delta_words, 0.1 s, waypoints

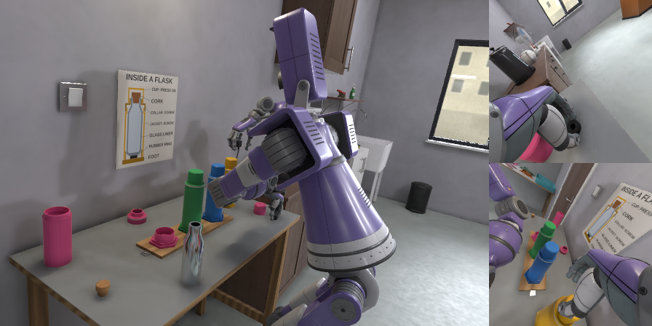R 17 275 1356, 0 100 0, -89 0 -45, 47, tips 15 16 124, 24 78 125, 6 78 125, -10 41 66. L 206 557 1308, 0 100 0, -52 0 -85, 26, tips 15 -25 124, 24 -66 125, 6 -66 125, -10 -40 66. Base. Camera 571, 3 24 97, 99 -13 0

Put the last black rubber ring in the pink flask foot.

R right 0 tipaway 0 close 1t500501500i500499500m500499500r500500499 L down 3 tipnear 1 ccw 1 close 18t500496500i500505500m500505500r500500501 B500500500
